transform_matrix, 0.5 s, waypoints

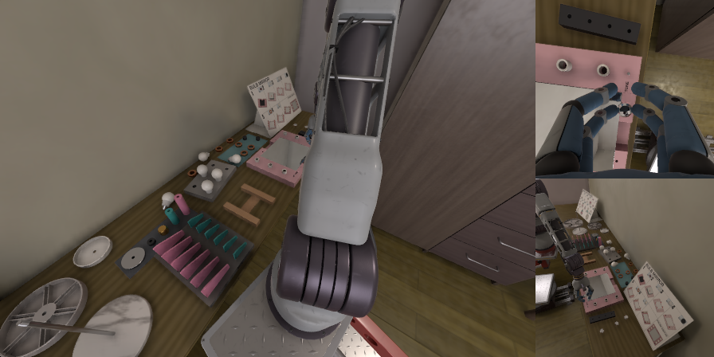R 642 -554 80, 9 -24 -97, -94 -35 0, 18, tips 18 -17 147, 18 17 146, -18 18 147, -18 -18 147. Base. Camera 296 133 571, 49 -50 -72, -71 -70 0
matrix: 0.336 -0.938 0.090 0.642 -0.908 -0.348 -0.235 -0.554 0.252 -0.002 -0.968 0.080; gripper: 0.018; thumb: 0.018 -0.017 0.147; index: 0.018 0.017 0.146; middle: -0.018 0.018 0.147; ring: -0.018 -0.018 0.147
base: 0.000 0.000 0.000

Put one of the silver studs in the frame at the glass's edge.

matrix: 0.361 -0.928 0.090 0.640 -0.900 -0.372 -0.227 -0.538 0.244 0.001 -0.970 0.064; index: 0.018 0.018 0.146; middle: -0.018 0.014 0.146; ring: -0.018 -0.013 0.145
